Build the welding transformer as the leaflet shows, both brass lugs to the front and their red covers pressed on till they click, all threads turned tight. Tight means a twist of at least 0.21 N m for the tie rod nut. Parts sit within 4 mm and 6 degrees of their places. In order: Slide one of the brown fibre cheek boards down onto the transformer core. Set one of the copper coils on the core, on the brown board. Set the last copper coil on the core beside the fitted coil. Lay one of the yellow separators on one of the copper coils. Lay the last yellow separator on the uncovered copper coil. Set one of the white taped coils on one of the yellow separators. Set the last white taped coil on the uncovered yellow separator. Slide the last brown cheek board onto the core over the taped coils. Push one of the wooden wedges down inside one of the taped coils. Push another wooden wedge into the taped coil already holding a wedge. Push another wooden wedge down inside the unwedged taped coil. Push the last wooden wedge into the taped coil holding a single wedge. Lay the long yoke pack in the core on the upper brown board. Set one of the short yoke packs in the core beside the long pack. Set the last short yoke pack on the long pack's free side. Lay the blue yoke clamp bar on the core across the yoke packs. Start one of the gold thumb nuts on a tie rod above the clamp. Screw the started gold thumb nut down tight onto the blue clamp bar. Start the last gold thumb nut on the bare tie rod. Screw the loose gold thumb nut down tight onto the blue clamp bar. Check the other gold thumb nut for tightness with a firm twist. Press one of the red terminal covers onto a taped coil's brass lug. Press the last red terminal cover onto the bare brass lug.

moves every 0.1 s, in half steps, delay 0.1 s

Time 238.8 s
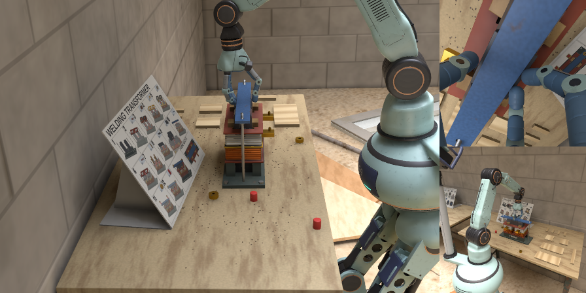C525 R507648643508600494400508505050t500447647i520515645m484514643e577546635

R505464503t500498500m472512501
R520452509t500507500i505501500m494501500
R542452514t500510500m503498501
R571464518t500508500i499499500m505497501
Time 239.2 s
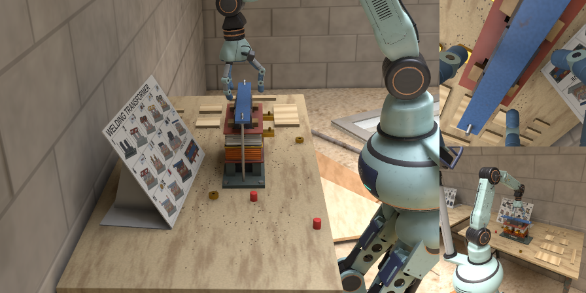C525 R511639645508600494400508505094t500443646i545526646m452528646e584543634

R592482519502500500500
R596500519
R587512516
R564516513
